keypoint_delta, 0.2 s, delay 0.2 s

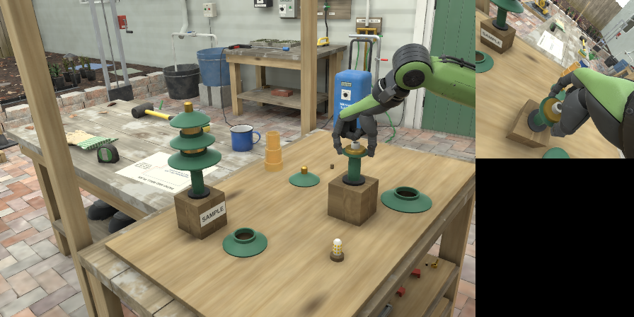R 239 365 838, 0 100 0, -67 0 74, 29, tips 0 16 124, 28 75 125, 6 44 77, -10 40 68. Base. Camera 546, -3 40 92, 100 7 0

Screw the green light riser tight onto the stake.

R501499501490500510509500490t519515498i489485497m500500500r500500500 B500500500
